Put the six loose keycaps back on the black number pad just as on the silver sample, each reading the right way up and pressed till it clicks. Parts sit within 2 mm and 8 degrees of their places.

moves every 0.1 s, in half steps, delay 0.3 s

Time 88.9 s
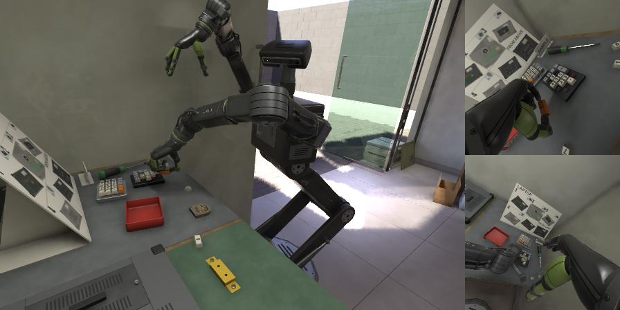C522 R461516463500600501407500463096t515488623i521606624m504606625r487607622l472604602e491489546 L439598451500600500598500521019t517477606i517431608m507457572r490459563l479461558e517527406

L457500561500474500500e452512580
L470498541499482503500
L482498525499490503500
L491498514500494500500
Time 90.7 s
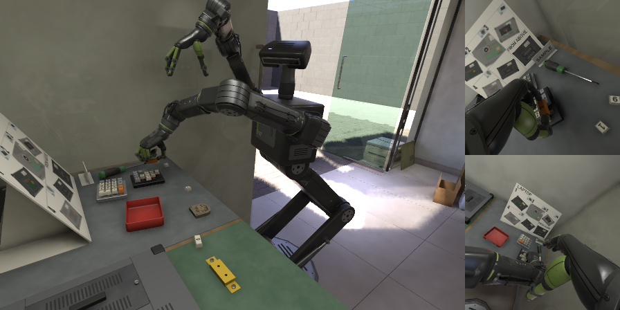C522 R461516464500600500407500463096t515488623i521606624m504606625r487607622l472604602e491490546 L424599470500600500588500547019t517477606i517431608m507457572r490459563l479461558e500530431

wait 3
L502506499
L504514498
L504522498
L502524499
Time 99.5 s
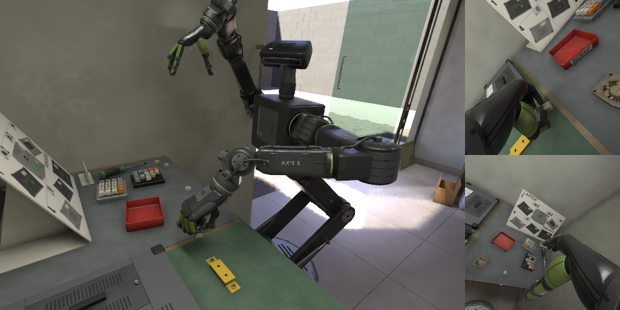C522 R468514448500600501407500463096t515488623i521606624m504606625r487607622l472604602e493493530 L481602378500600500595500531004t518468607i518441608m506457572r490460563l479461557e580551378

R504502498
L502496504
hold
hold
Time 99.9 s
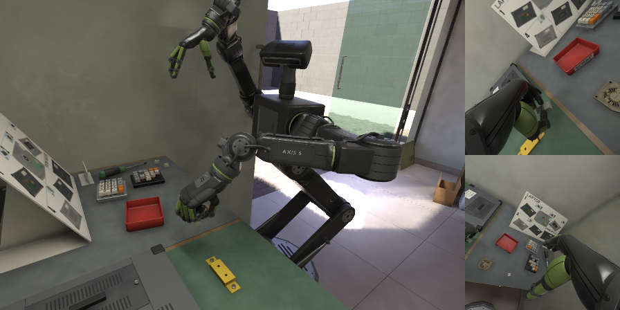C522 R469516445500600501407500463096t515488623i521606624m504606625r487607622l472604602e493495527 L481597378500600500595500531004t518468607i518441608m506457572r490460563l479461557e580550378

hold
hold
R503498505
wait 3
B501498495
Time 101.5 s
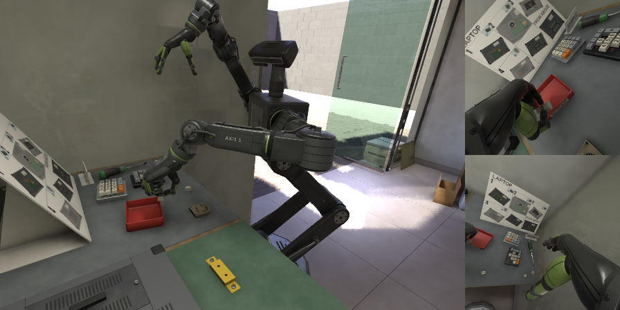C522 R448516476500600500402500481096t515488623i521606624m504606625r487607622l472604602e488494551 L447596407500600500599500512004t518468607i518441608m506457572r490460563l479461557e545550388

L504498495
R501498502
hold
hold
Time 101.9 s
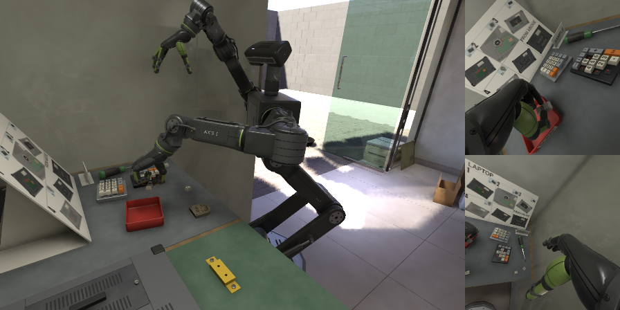C522 R445516485500600500401500487096t515488623i521606624m504606625r487607622l472604602e488494558 L439596417500600500600500506004t518468607i518441608m506457572r490460563l479461557e535551393

hold
hold
hold
hold
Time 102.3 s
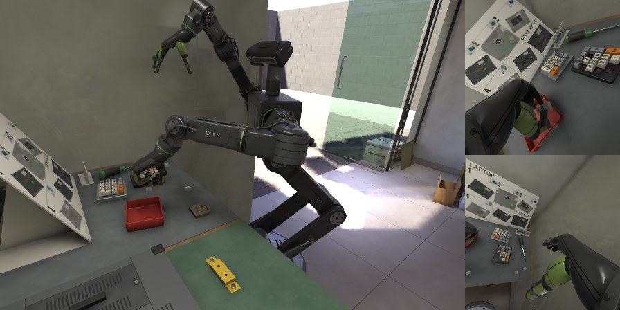C522 R444516485500600500401500487096t515488623i521606624m504606625r487607622l472604602e487494559 L438597417500600500600500506004t518468607i518441608m506457572r490460563l479461557e535550393

L500498521500494500500
L496496540500490500500
L492496554498486501500
L490498562498482501500
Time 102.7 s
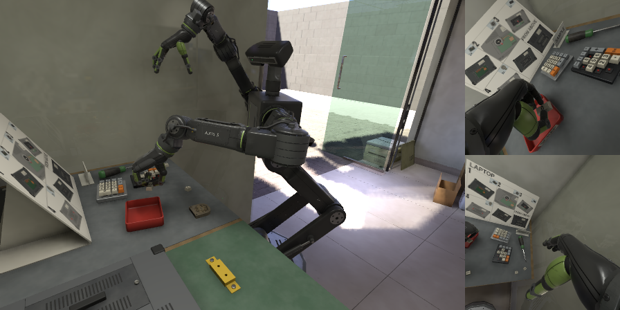C522 R444516485500600501401500487096t515488623i521606624m504606625r487607622l472604602e487494559 L438597417500600500600500507004t518468607i518441608m506457572r490460563l479461557e534550393

L489498569500480500500
L491498573500480500500
L490498575500478500500e440470523
L491498577500478500500e433466531
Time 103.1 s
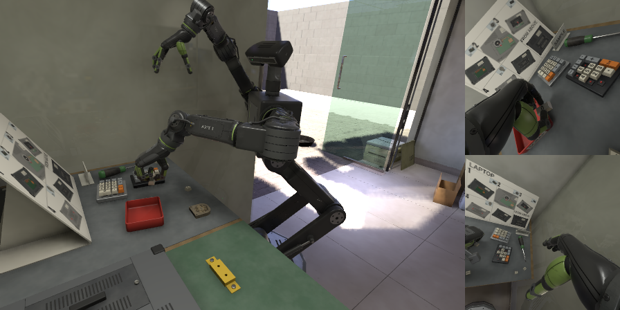C522 R444516485500600500401500487096t515488623i521606624m504606625r487607622l472604602e487494559 L436597429500600500598500519004t518468607i518441608m506457572r490460563l479461557e525546395

L491498577500478500500e429470537
L489500574500480500500e431476541
L491502564500482500500
L493504551500484500500
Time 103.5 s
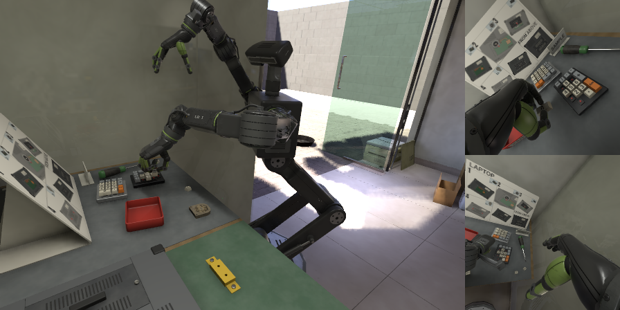C522 R444516485500600501401500487096t515488623i521606624m504606625r487607622l472604602e487494559 L434597444500600500595500533004t518468607i518441608m506457572r490460563l479461557e514541400

L496506536500490500500
L499506523500494500500
L501502511
hold
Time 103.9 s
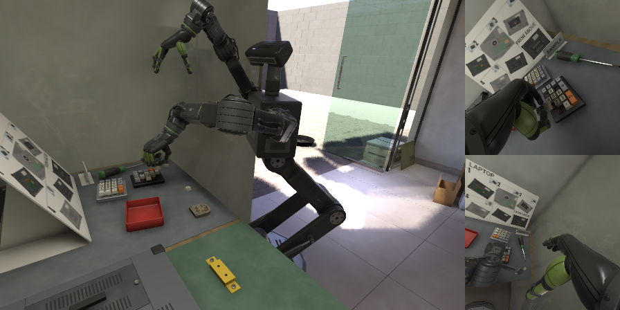C522 R444516485500600500401500487096t515488623i521606624m504606625r487607622l472604602e488495558 L432598458500600500589500546004t518468607i518441608m506457572r490460563l479461557e499537410

hold
hold
hold
hold
L501508502
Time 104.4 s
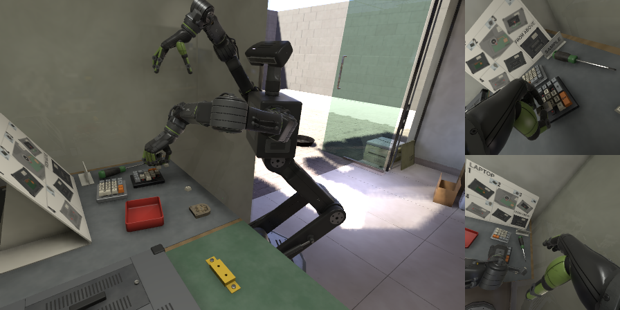C522 R444516485500600500401500487096t515488623i521606624m504606625r487607622l472604602e488495558 L432599460500600500588500548004t518468607i518441608m506457572r490460563l479461557e498537411

L501516502500498500500
L501522502
L500524500
L501524502
L501518502
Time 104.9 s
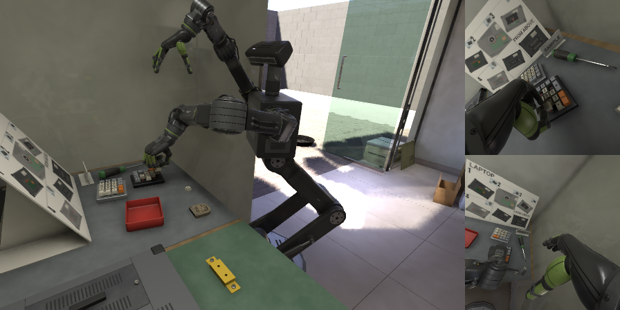C522 R444516485500600500401500487096t515488623i521606624m504606625r487607622l472604602e488495558 L431601460500600500587500549004t518468607i518441608m506457572r490460563l479461557e497538411

L503510501
L503506501e499494503
Le499494503
hold
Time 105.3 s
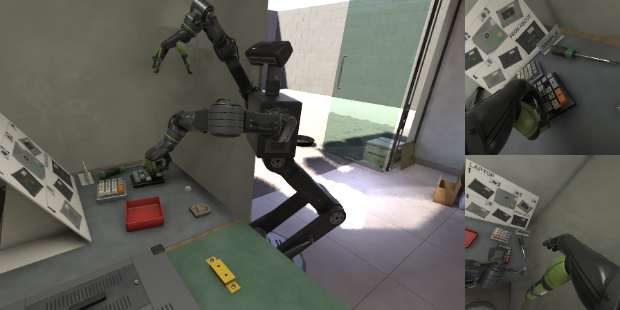C522 R444516485500600500401500487096t515488623i521606624m504606625r487607622l472604602e488495558 L431607460500600500587500549004t518468607i518441608m506457572r490460563l479461557e496541411

hold
hold
hold
hold
L501500502
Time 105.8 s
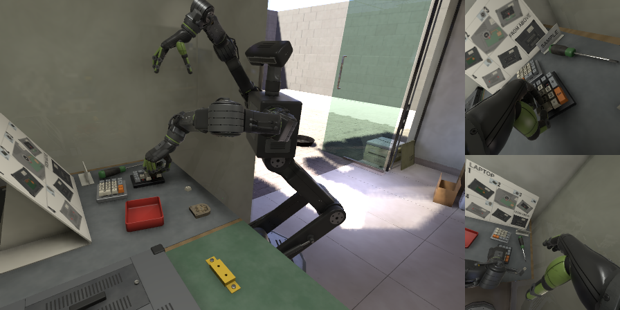C522 R444516485500600500401500487096t515488623i521606624m504606625r487607622l472604602e488494558 L431607460500600500587500549004t518468607i518441608m506457572r490460563l479461557e496540411

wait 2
Lt500500499
Lt500500499i500500501
Lt500502500i500498500
Lt500504501i500495500
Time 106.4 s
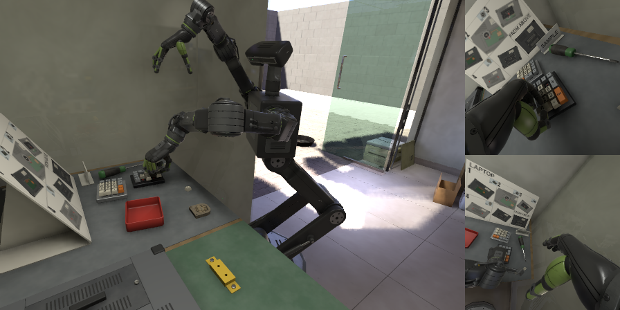C522 R444516485500600500401500487096t515488623i521606624m504606625r487607622l472604602e488494558 L431607460500600500587500549004t518468607i518441608m506457572r490460563l479461557e496540411

Lt500504500
Lt500501500
Li499498501
hold
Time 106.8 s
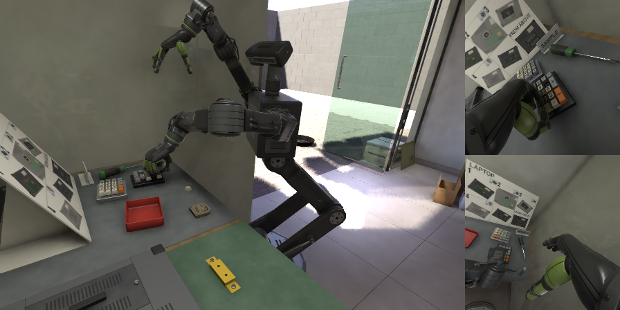C522 R444516485500600500401500487096t515488623i521606624m504606625r487607622l472604602e488494558 L431607460500600500587500549008t518471607i518439608m506457572r490460563l479461557e496540411

L501488506500504500500t499503500i498493501m500500501r500500501l500500501
L502472512500510500500i498492500m500500502r500500502l500500502
L500464521500520500500i499495500
L500468530500530500500i500500499
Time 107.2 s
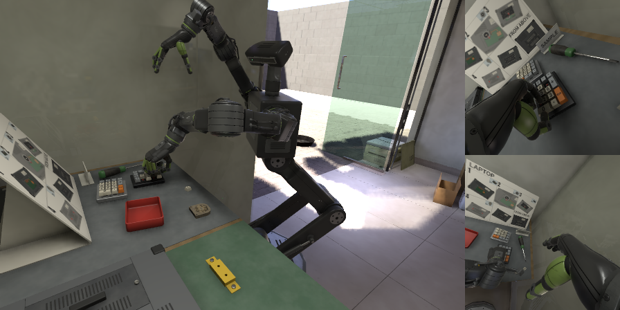C522 R444516485500600500401500487096t515488623i521606624m504606625r487607622l472604602e488494558 L431607460500600500588500548011t518471607i517436608m506457572r490460564l479461557e496540411

L501478536500536500500m500500501r500500501
L499484537500538500500
L497488538500538500500t500499499i500501500
L499492537500538500500
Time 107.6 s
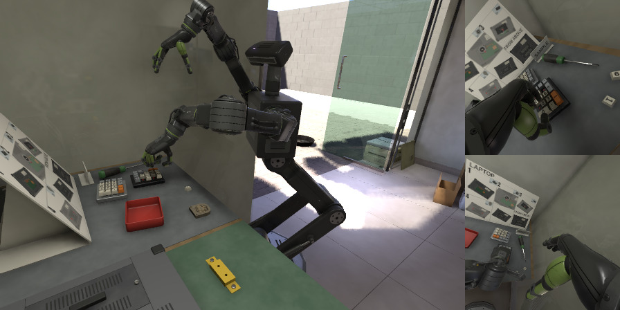C522 R444516485500600500401500487096t515488623i521606624m504606625r487607622l472604602e488494558 L431601465500600500595500532016t517474607i517431608m506457574r490460565l479461559e497538410

L500494538501538502500e500498500
L499494537501538502500e499496503
L499496537500538500500
L499498537502538499500
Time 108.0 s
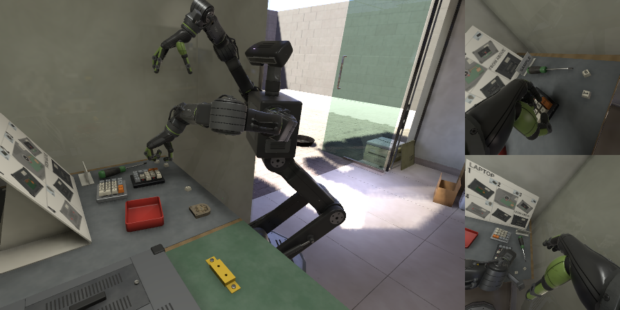C522 R444516485500600500401500487096t515488623i521606624m504606625r487607622l472604602e488494558 L430599473500600500600500500014t517474606i517432608m506457574r490460566l479461559e497538411

L499498537502538499500
L499500537501538502500
L500500538501538502500
L501500536500538500500
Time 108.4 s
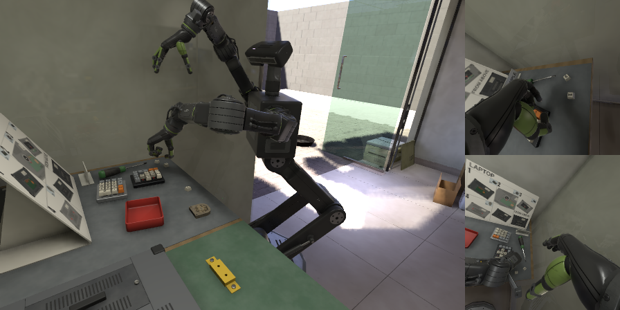C522 R444516485500600500401500487096t515488623i521606624m504606625r487607622l472604602e488495558 L430599480500600500597500475014t517473606i517432608m506457574r490460566l479461559e496538411

L501502536500538500500
L499506537500536500500
L498508535500534500500e481508515
L500510530502530499500e484506513
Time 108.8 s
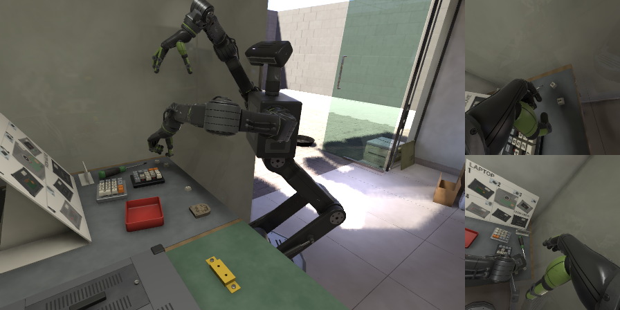C522 R444516485500600500401500487096t515488623i521606624m504606625r487607622l472604602e488495558 L429600489500600499584500445014t517473606i517432608m506457574r490460566l479461559e493540414

L500512522501524502500e487512509
L501516515501516502500
L503512510500508500500
L503504505
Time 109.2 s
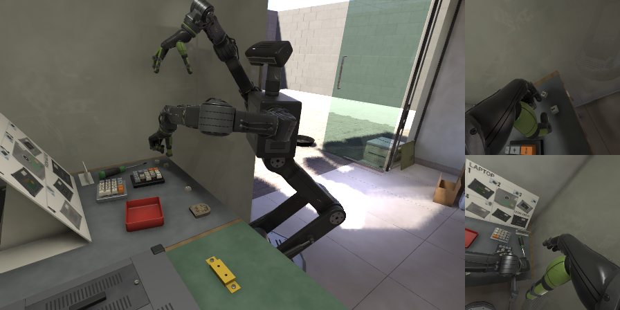C522 R444516485500600500401500487096t515488623i521606624m504606625r487607622l472604602e488494558 L429602495500600500569500428014t517473606i517432608m506457574r490460566l479461559e489542417

hold
hold
hold
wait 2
L501512502i500501500
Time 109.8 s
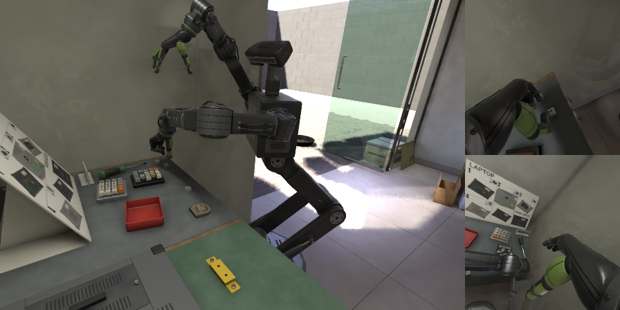C522 R444516485500600500401500487096t515488623i521606624m504606625r487607622l472604602e488494558 L429604496500600500566500425014t517473606i517432608m506457574r490460566l479461559e488544417

L501526502m500500499r500500499l500500499
L501536502500502500500m500499500r499500500l501500500
L501536502t500499500i500501500m500500499r500500499
L501530502m500500501r500500501l500500501
L503518501m500500499r500500499l500500499
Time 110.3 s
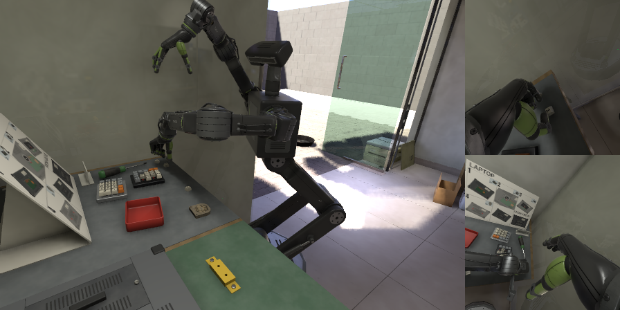C522 R444516485500600500401500487096t515488623i521606624m504606625r487607622l472604602e488494558 L429609496500600500566500425014t517473606i517433608m506457574r490460565l479461559e487547417

L503508501i500501500
Lm500499500r500499500l501500500
Lm500500499r500499500
Lt501496500i501505500m500500501r500500501l500500501
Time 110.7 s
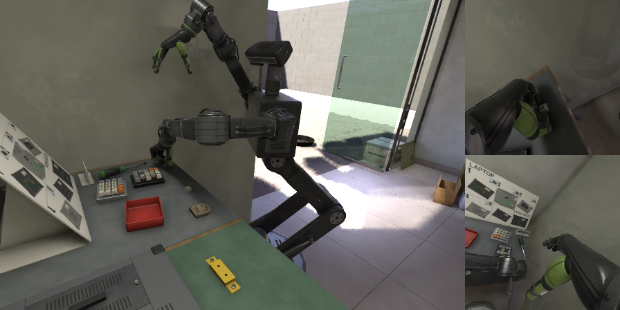C522 R444516485500600500401500487096t515488623i521606624m504606625r487607622l472604602e488494558 L429614496500600500566500425013t517472606i517434608m506456573r490460565l479461558e487549417

Ll500500501
Lt501496500i501505500
Lt500497500i500505500m500500501
Li500505500
Lt500501500i500501500
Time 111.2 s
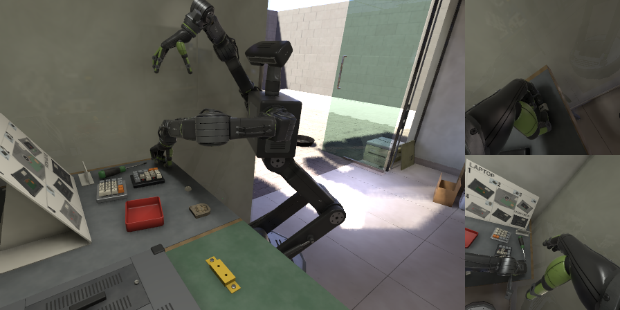C522 R444516485500600500401500487096t515488623i521606624m504606625r487607622l472604602e488494558 L429614496500600500566500425007t518469606i518438608m506456574r490460566l479461559e487549417

Li500501499m500500499r500500499l500500499
Lm500500498
Lt500499499i500502499r500500498l500500498
Lt500499500
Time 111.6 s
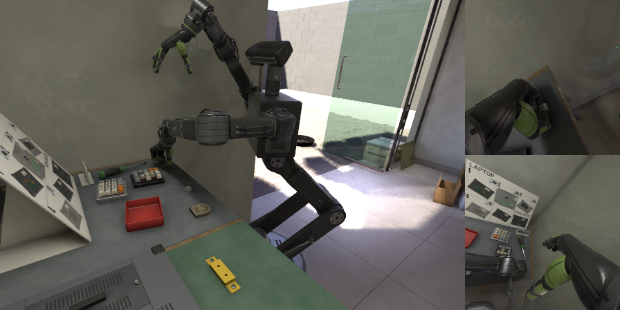C522 R444516485500600500401500487096t515488623i521606624m504606625r487607622l472604602e488494558 L429614496500600500566500425005t517469607i518441609m506457574r490460566l479461560e487549417

Lm500500499
L502496504
L502488504
L501478502500498500500
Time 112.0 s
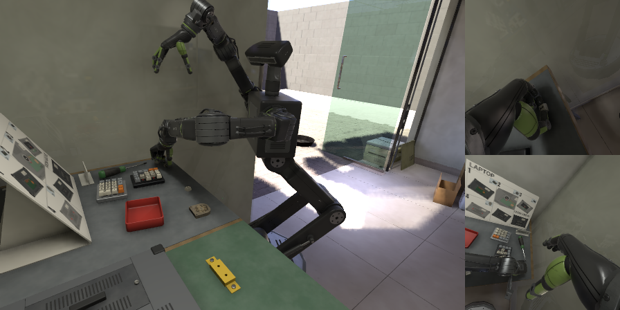C522 R444516485500600500401500487096t515488623i521606624m504606625r487607622l472604602e488494558 L429614496500600500566500425005t518469606i518441608m506457572r490460564l478461558e487549417

L501462497500492500500e506476499
L502452495500486500500
L503456492500478500500
L501466488500470500500
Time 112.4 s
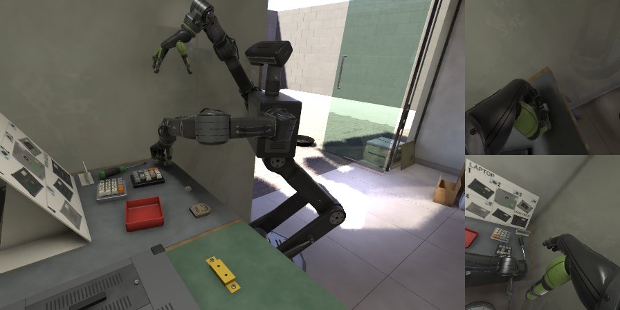C522 R444516485500600500401500487096t515488623i521606624m504606625r487607622l472604602e488494558 L429611496500600500567500426005t518469607i518441608m507457572r490460564l478461558e488546417

L501474486500464500500
L503480485498462501500
L501484486497462499500
L501488486499462498500e504482503
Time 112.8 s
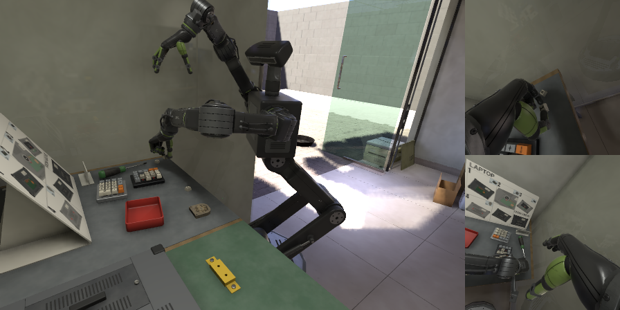C522 R444516485500600500401500487096t515488623i521606624m504606625r487607622l472604602e488494558 L429603493500600500580500440005t518469607i518441608m507457572r490460564l478461558e490541416

L501490486500462500500e501482506
L502492483498462501500
L503492485498464501500
L501494486500464500500
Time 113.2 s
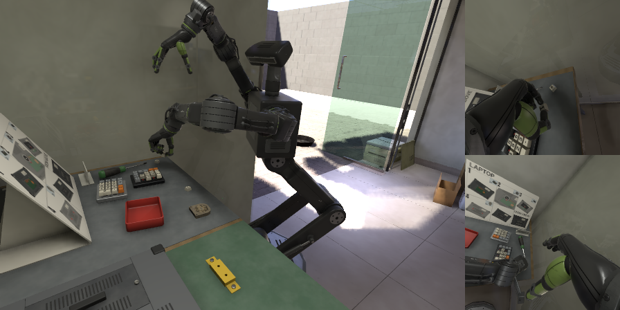C522 R444516485500600500401500487096t515488623i521606624m504606625r487607622l472604602e488494558 L429600489500600500594500465005t518469607i518441608m507457572r490460564l478461558e491538416

L501496486500462500500
L501498486497462499500
L501498486497462499500
L501498484500462500500e491488514
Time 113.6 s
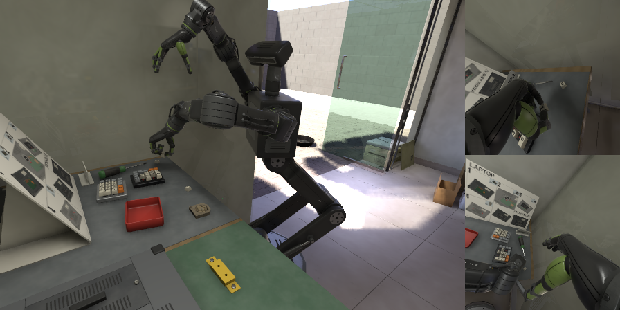C522 R444516485500600500401500487096t515488623i521606624m504606625r487607622l472604602e488494558 L429599485500600501600500493005t518469607i518441608m507457572r490460564l478461558e490536417

L501498484500462500500
L502496483498462501500
L503498485497462499500
L501498486499462498500
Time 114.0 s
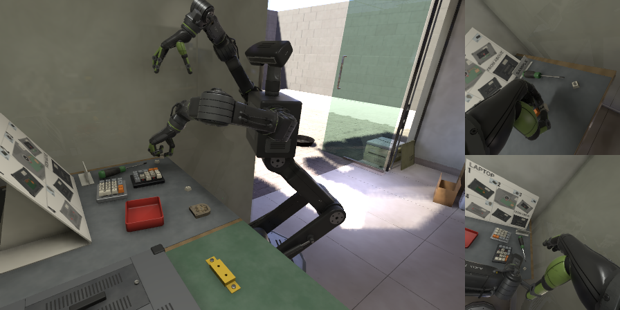C522 R444516485500600500401500487096t515488623i521606624m504606625r487607622l472604602e488494558 L429599482500600501598500521005t518469607i518441608m507457572r490460564l478461558e488534420

L501498486500462500500
L501498484498464501500e490492516
L502498483498464501500
L503496485497462499500
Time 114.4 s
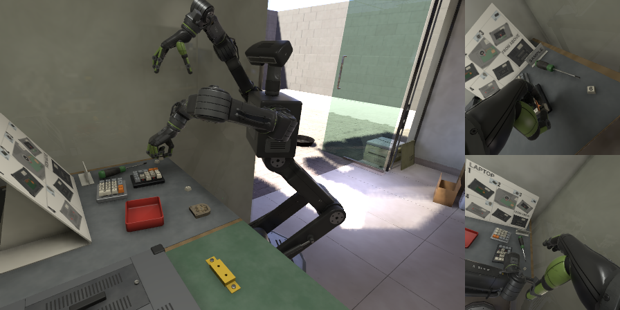C522 R444516485500600500401500487096t515488623i521606624m504606625r487607622l472604602e488494558 L429599478500600500587500549005t518469607i518441608m507457572r490460564l478461558e486534424

L501498486499462498500
L501498486500462500500
L502498483498462501500
L502498483498462501500
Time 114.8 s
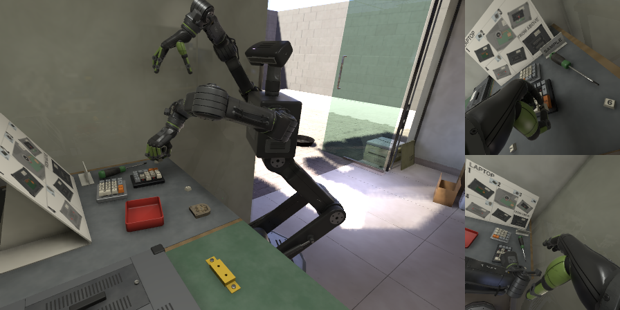C522 R444516485500600500401500487096t515488623i521606624m504606625r487607622l472604602e488494558 L429599474500600500570500571005t518469607i518441608m507457572r490460564l478461558e483533427

L501498486500464500500e490498516
L501498486500464500500
L502496483497462499500
L503498485499462498500
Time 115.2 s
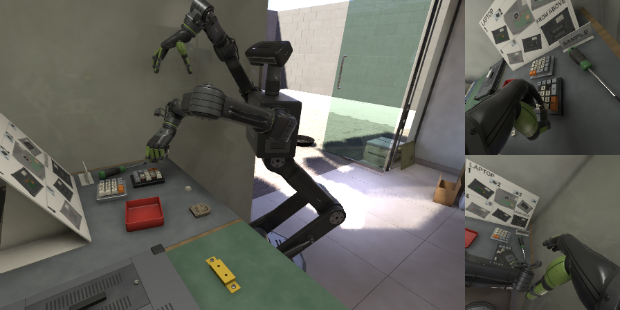C522 R444516485500600500401500487096t515488623i521606624m504606625r487607622l472604602e488494558 L429599470500600500550500587005t518469607i518441608m507457572r490460564l478461558e481534429

L501498486500462500500e493488517
L501498484498462501500e495480521
L501496484498462501500e494494514
L502498483500462500500e496494514
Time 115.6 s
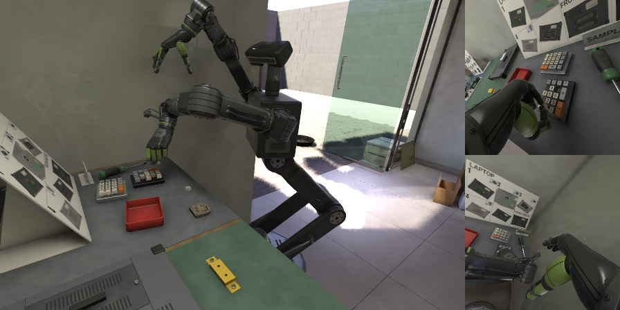C522 R444516485500600500401500487096t515488623i521606624m504606625r487607622l472604602e488494558 L430599466500600500520500598005t518469607i518441608m507457572r490460564l478461558e479533433

L502498483500462500500e496486518
L501496484498464501500
L501496486500464500500
L501498486500464500500
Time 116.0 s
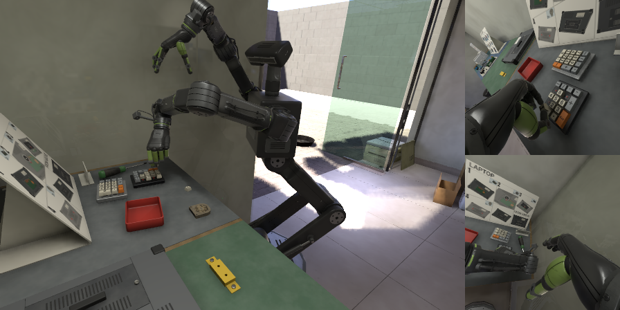C522 R444516485500600500401500487096t515488623i521606624m504606625r487607622l472604602e488494558 L430599462500600500491500600005t518469607i518441608m507457572r490460564l478461558e478530437

L502498487499468498500
L503498489499474498500e497496511
L503498492498480501500e499488512
L503496496499488503500
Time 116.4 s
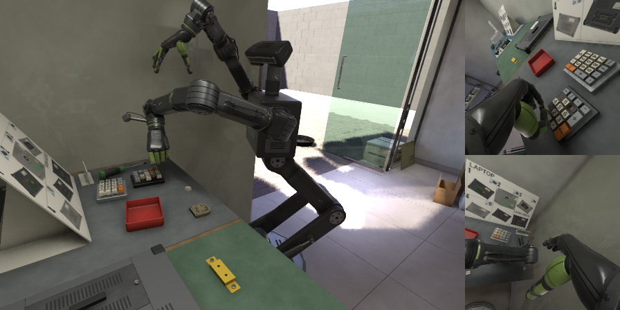C522 R444516485500600500401500487096t515488623i521606624m504606625r487607622l472604602e488494558 L429599459500600500467500594005t518469607i518441608m507457572r490460564l478461558e477531437

L502496499500494500500
hold
hold
hold
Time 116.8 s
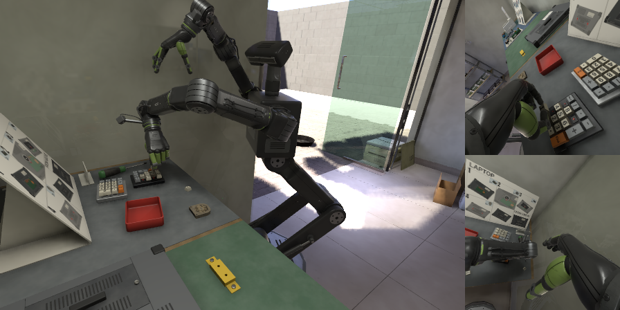C522 R444516485500600500401500487096t515488623i521606624m504606625r487607622l472604602e488494558 L430599457500600500453500588005t518469607i518441608m507457572r490460564l478461558e477530439

hold
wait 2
L501506502
L501516502
L502522504e496508505
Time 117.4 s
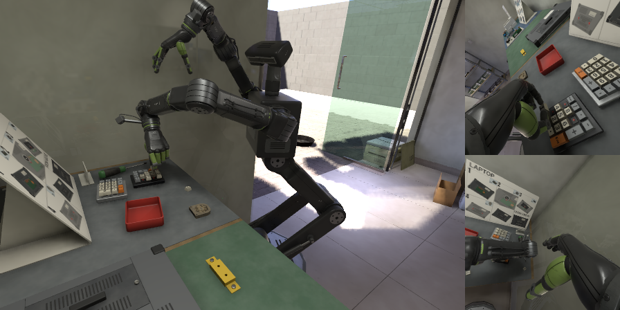C522 R444516485500600500401500487096t515488623i521606624m504606625r487607622l472604602e488494558 L430599456500600500452500588005t518469607i518441608m507457572r490460564l478461558e477531439

L502524504501498502500e496506505
L501520502
L501516502
L501512502
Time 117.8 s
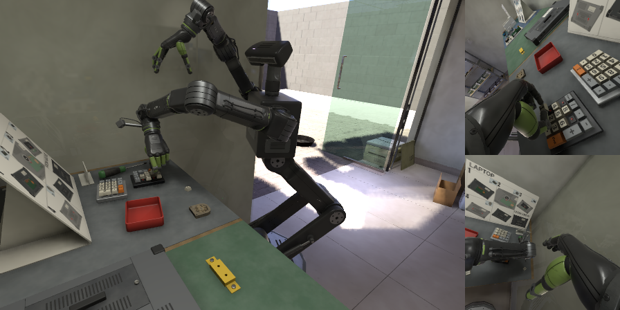C522 R444516485500600500401500487096t515488623i521606624m504606625r487607622l472604602e488495558 L430604457500600500452500588005t518469607i518441608m507457572r490460564l478461558e476532440

L501506502
hold
hold
hold
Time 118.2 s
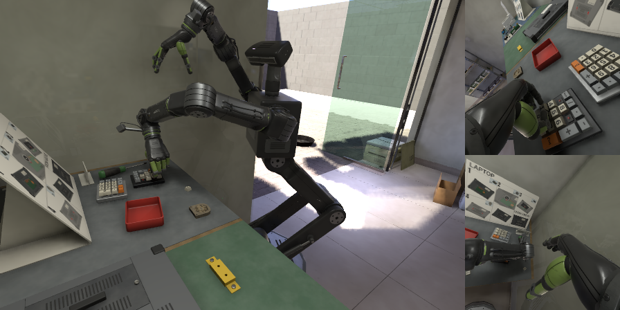C522 R444516485500600500401500487096t515488623i521606624m504606625r487607622l472604602e488494558 L429607457500600500451500587005t518469607i518441608m507457572r490460564l478461558e475534440

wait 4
Li500501500
Li500501500
Lt500503501i500498500
Lt500504502i500497500
Lt500503500
Lt500500499i499496500m500500501r500500501l500500501
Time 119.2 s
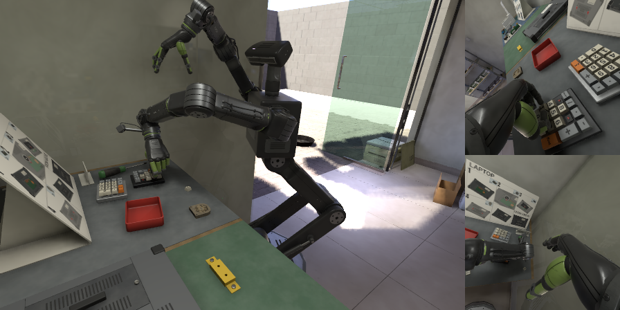C522 R444516485500600500401500487096t515488623i521606624m504606625r487607622l472604602e488494558 L429607457500600500451500587005t518469607i518441608m507457572r490460564l478461558e475534440

Lt500499499
Lm500500502
L505488502500504500500t500503500i500496500r500500501l501500501
L512470501500510500500
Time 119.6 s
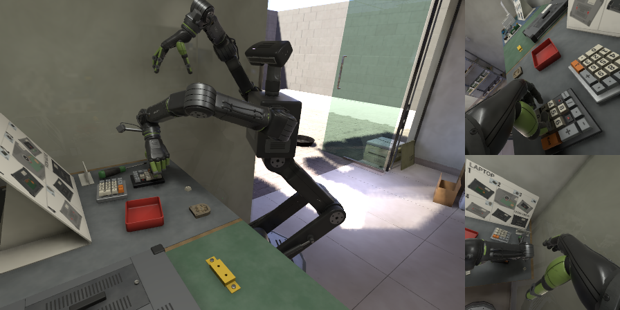C522 R444516485500600500401500487096t515488623i521606624m504606625r487607622l472604602e488494558 L429607457500600500451500587010t518471607i518437608m507457572r490460564l478461558e475534439

L520462496498518501500m500500501
L530468493500528500500
L537478492500534500500
L537484489500536500500
